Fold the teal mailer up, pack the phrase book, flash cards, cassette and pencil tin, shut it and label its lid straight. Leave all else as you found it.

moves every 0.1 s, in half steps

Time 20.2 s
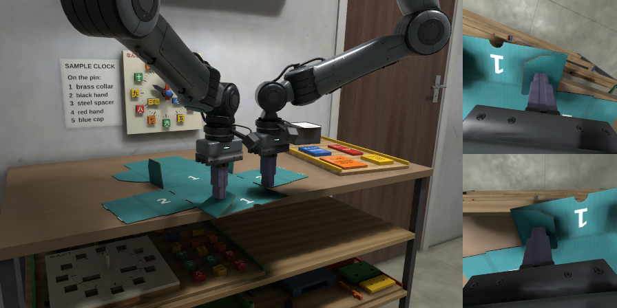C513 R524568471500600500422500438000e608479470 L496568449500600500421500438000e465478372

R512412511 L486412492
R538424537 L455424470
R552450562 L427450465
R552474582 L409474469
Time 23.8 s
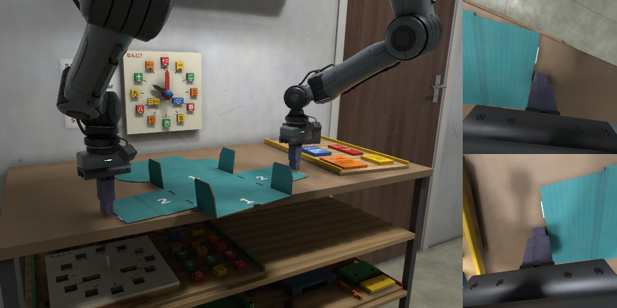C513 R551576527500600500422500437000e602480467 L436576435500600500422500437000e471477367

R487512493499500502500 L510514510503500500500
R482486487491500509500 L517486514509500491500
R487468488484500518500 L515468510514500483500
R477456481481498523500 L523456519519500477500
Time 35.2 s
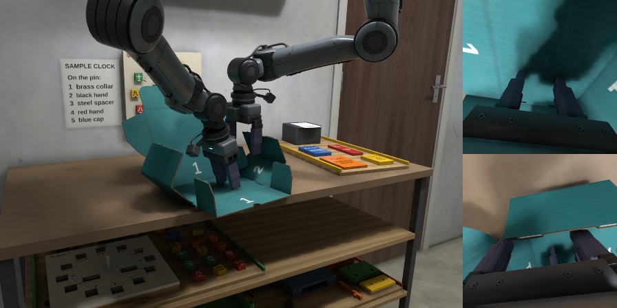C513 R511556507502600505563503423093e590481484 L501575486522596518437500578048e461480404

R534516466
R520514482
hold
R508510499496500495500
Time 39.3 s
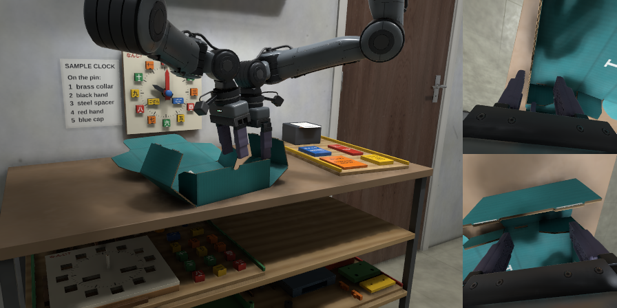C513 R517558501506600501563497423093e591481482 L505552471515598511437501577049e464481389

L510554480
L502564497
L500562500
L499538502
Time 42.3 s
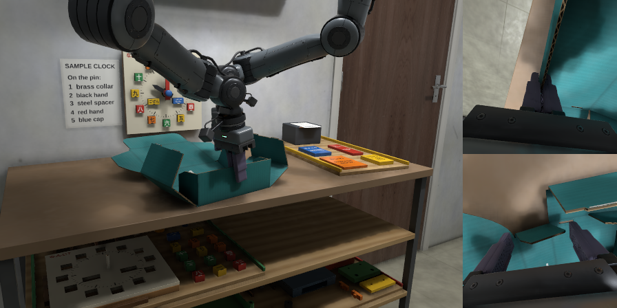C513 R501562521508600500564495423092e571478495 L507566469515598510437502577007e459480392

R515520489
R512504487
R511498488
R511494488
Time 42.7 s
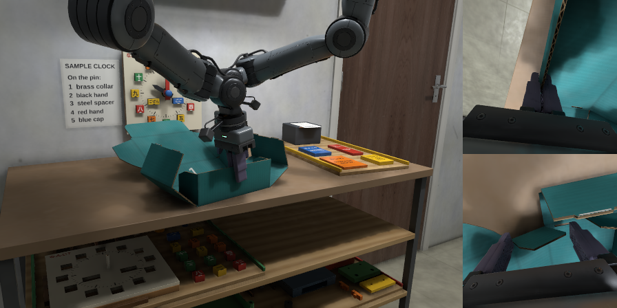C513 R503563519507600500564496423093e574478495 L507566469515598510437502577007e459480392

R514492488
R513492485
R517492483
R520490480
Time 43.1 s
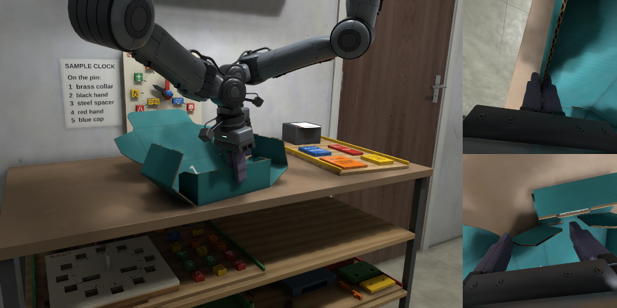C513 R505560517506600501564497423093e577479492 L507566469515598510437502577007e459480392

R522490476
R524492473
R526492470
R532496466
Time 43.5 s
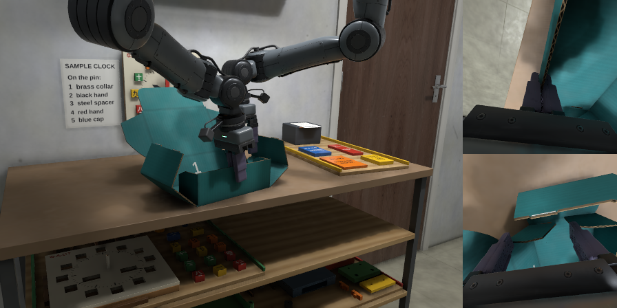C513 R509557512506600501564497423093e581481487 L507566469515598510437502577007e459480392

R534500463
R536504460
R535508461
R524508473
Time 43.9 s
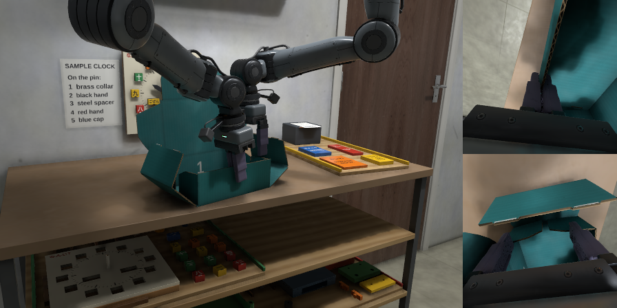C513 R515557504506600501564497423093e588482481 L507566469515598510437502577007e459480392

hold
hold
hold
R501506498498500499500
R499508502
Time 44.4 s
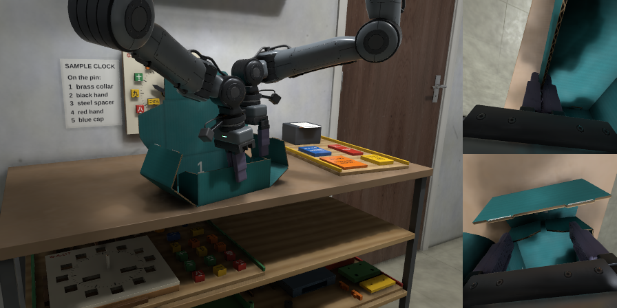C513 R516557504506600501564497423092e589482481 L507566469515598510437502577007e459480392

R500512500502500501500
R502516497503500502500 L501520498498500499533
hold
hold
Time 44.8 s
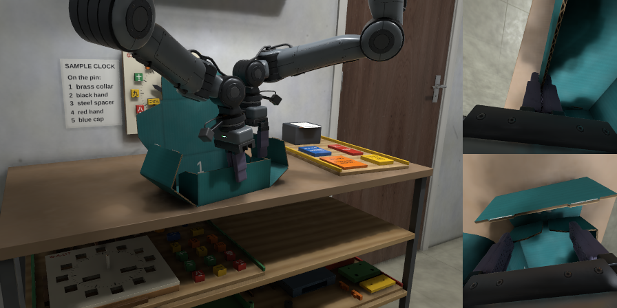C513 R515557504503600505563501422092e592480485 L507566469515598510437502577007e459480392

hold
hold
hold
L497496498499498502500
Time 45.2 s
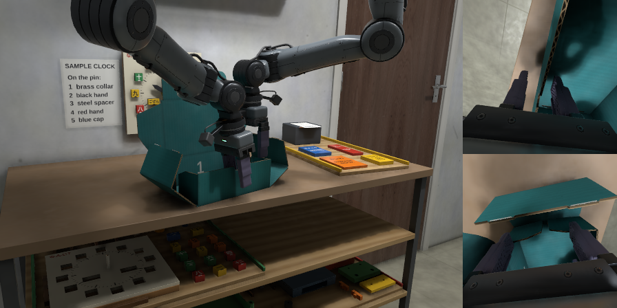C513 R515557504503600504563501423093e592481485 L507569469515598509437502577040e459480393

L489478492495486507500
L482460484491472509500
L480452480490466510500
L478450479489466512500
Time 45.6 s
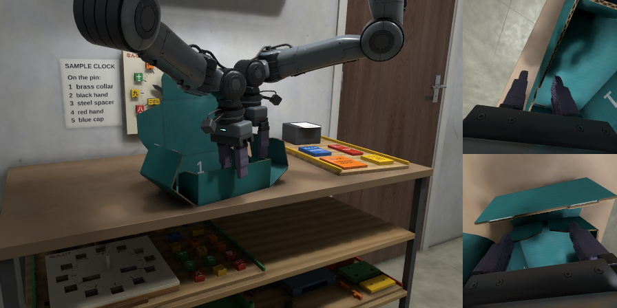C513 R515557504503600504563501423093e592481485 L504561466508599506424502565040e463480388

L474452481490464510500
L471454482494464508522
L468460487500464503500
L464466492506464499500
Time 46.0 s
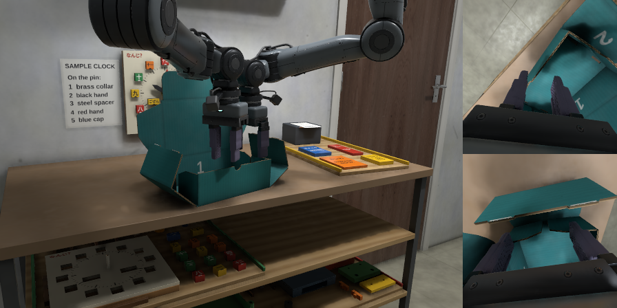C513 R515557504503600504563501423093e592481485 L498551463502600504409500542040e470480379

L463472493510464497500
L463472493513464495500
L460474494515466496500
L460474494515466496500
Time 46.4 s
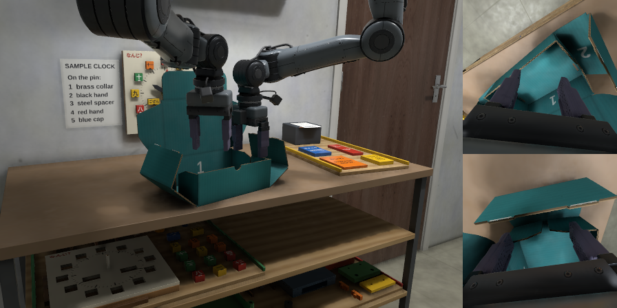C513 R515557504503600504563501423092e592481485 L489544462503599513401501516062e469477369

L459474495513464495500
L460474494513464495500
L459480493515466493500
L454486492514468490500
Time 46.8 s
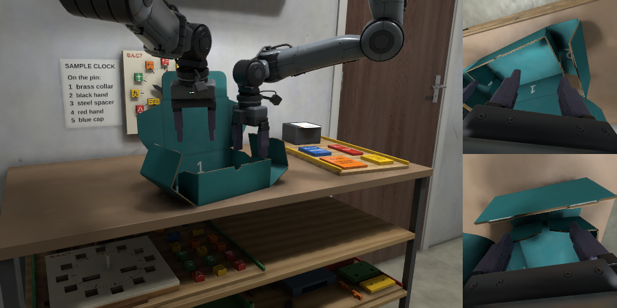C513 R515557504503600504563501423092e592481485 L480539461502597525401505489062e467473360

L453494491515468489500e515482462
L449502488517470487500e513482465
L445508488516470484500e515484469
L448512487517472483500e516486474
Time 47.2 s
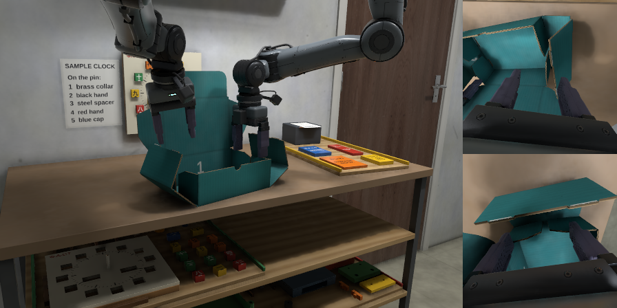C513 R515557504503600504563501423092e592481485 L469539459505593537407518468062e472470352

L443514487517472483500
L443514487517472483500
L443512487518472481500
L445514488518472481500
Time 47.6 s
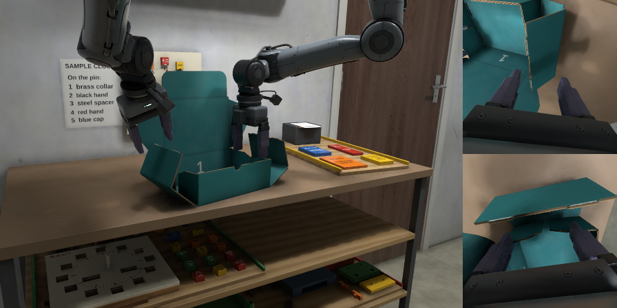C513 R515557504503600504563501423093e592481485 L457542456508586550419535452062e473467348

L447522489519472484500
L455536490520474485500
L474564499525480486500
L496584509528486488500
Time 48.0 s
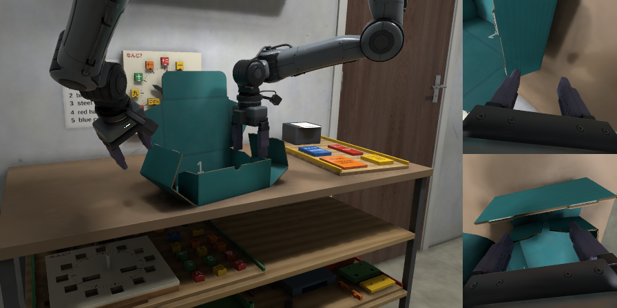C513 R515557504503600504563501423092e592481485 L448551454507576565435553446062e476468349

L523570523529492484500
L539542535525496479500
L544512539517498483500
L543492536509500491500
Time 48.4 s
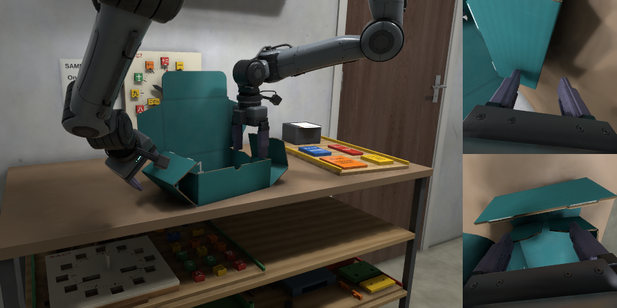C513 R515557504504600504563501423093e592481484 L455561461513561578445570455062e479473357

L531488522500500500500
L520488514494500505497
L523488516491500509500
L533486526489500512496
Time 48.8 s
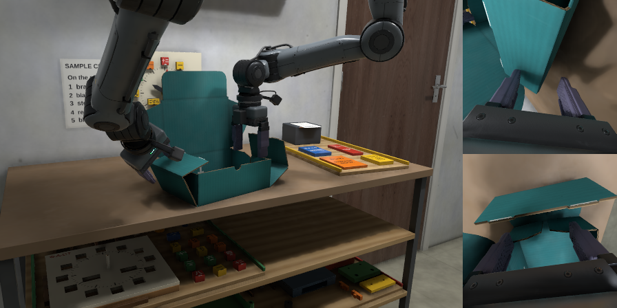C513 R515557504503600504563501423092e592481485 L460558466512563577443568453062e483473357

L538488530486500517500
L533490526481500523500
L528496523479500527500
L523500519477500528496
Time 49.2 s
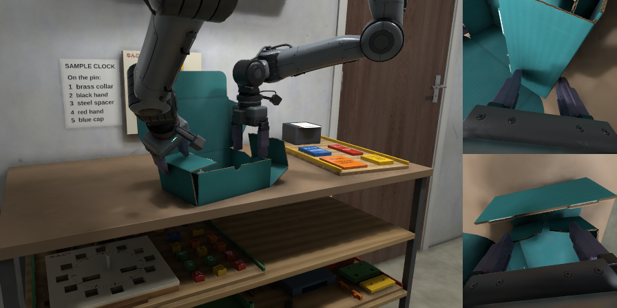C513 R515557504503600504563501423092e592481485 L468556472501574567434551445058e492473359

L517508514477500528500
L511516508477500528500
L505526503477500528500
L503536502476500527491
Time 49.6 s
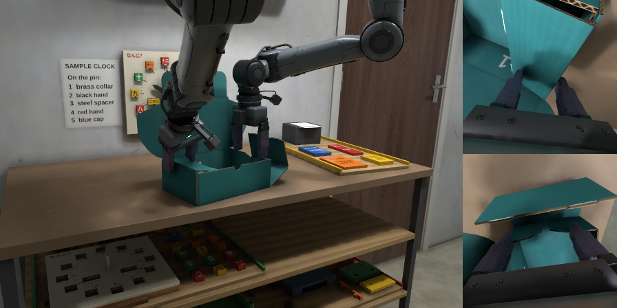C513 R515557504504600504563501423092e592481485 L470558474483583554425525438054e498474365

L497544498476500527500
R505514496 L496548495480500525490
L488548489486500517500
L488544486493500507473
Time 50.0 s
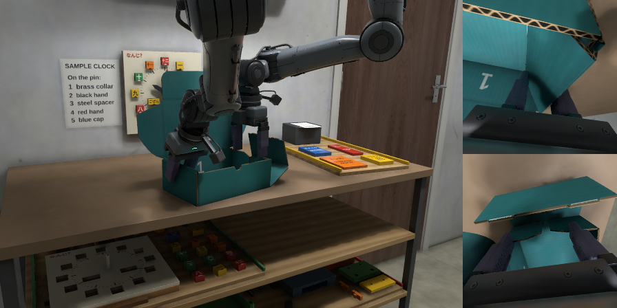C513 R515557504503600504563501423092e592481485 L468567472468586540423502436036e499477373

L487530488
L493518493
hold
hold
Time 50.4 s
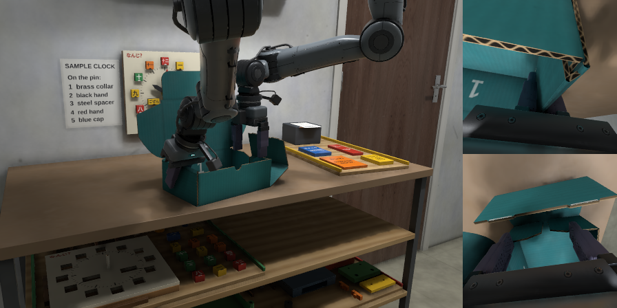C513 R515557504503600504563501423092e592481485 L466570471468586540423501436015e498478374

L501512498500502500494
L501512498500502500504
hold
hold
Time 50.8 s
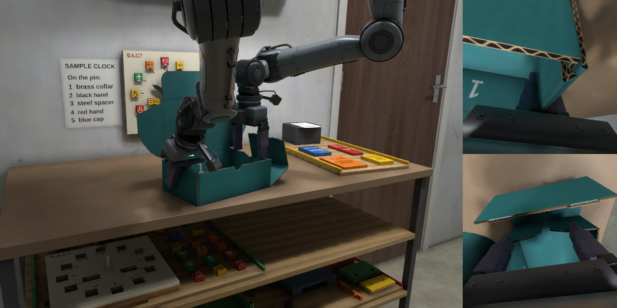C513 R515557504503600504563501423092e592481485 L466570471468586540423501436014e498478373

hold
hold
hold
hold
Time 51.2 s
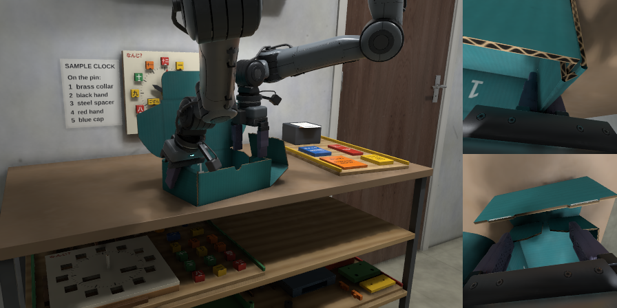C513 R515557504503600504563501423092e592481485 L466570471468586540423501436014e498478373

hold
hold
hold
hold
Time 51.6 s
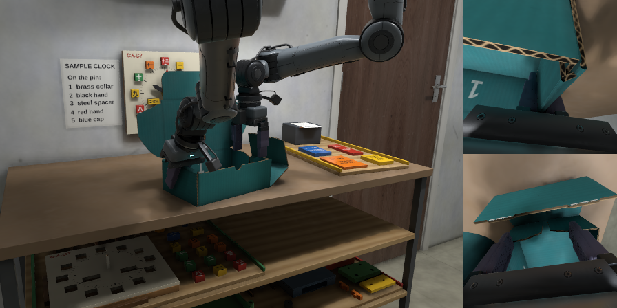C513 R515557504503600504563501423092e592481485 L466570471468586540423501436013e498478373

hold
L501510498500500500500
R506510495
R506476485500508503500
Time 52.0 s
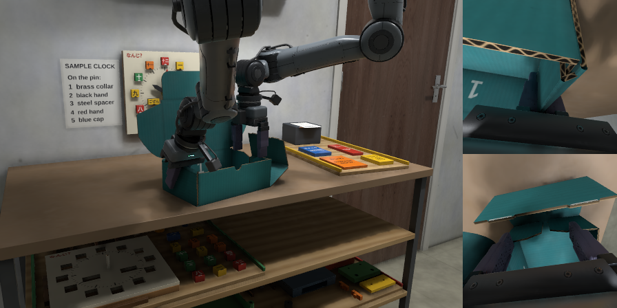C513 R515557504503600504563501423092e592481484 L466570471467586540423501436013e498478373

R508436471504520508470
R509426477505530511500
R507438487503534512500
R507452493502534511500
